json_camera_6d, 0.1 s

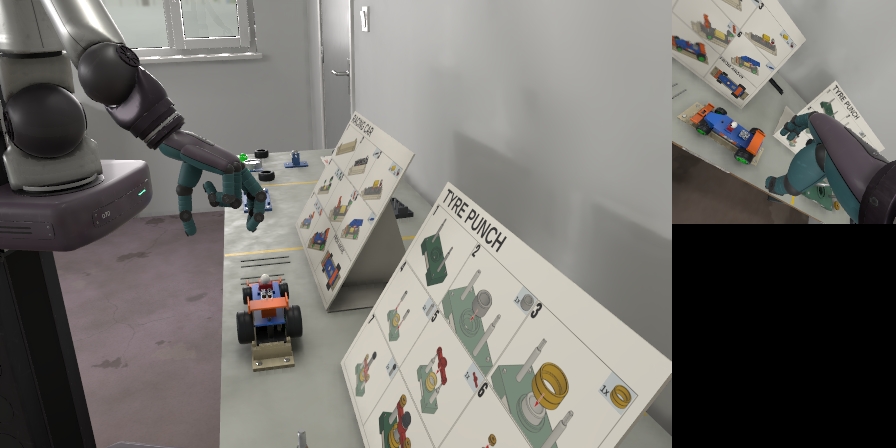R -160 -1 791, 6 97 22, 99 -10 14, 68, tips 15 5 124, 23 88 125, 6 88 126, -10 40 66, -21 39 60. Base. Camera 482, -3 -93 -35
{"arm": {"position": [-0.160, -0.001, 0.791], "rotation": [-0.159, -0.209, 0.965, 0.985, -0.098, 0.142], "gripper": 0.068, "thumb": [0.015, 0.005, 0.124], "index": [0.023, 0.088, 0.125], "middle": [0.006, 0.088, 0.126], "ring": [-0.010, 0.040, 0.066], "little": [-0.021, 0.039, 0.060]}, "base": [0.000, 0.000, 0.000]}

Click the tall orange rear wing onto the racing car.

{"arm": {"position": [-0.164, -0.004, 0.789], "rotation": [-0.161, -0.214, 0.964, 0.985, -0.094, 0.144], "gripper": 0.068, "thumb": [0.015, 0.005, 0.124], "index": [0.023, 0.088, 0.125], "middle": [0.006, 0.088, 0.126], "ring": [-0.010, 0.040, 0.066], "little": [-0.021, 0.039, 0.060]}, "base": [0.000, 0.000, 0.000]}
